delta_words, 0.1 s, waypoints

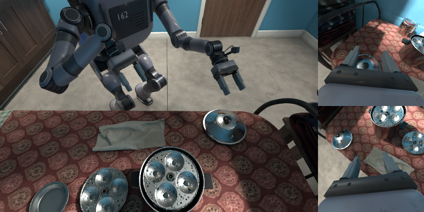R -101 413 464, 48 74 -47, -71 1 -70, 66. L 303 470 478, 33 42 -84, -93 0 -37, 66. Camera 1211, -2 77 64, 100 3 0

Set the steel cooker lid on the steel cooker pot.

R down 13 tipaway 0 L down 15 tipaway 0
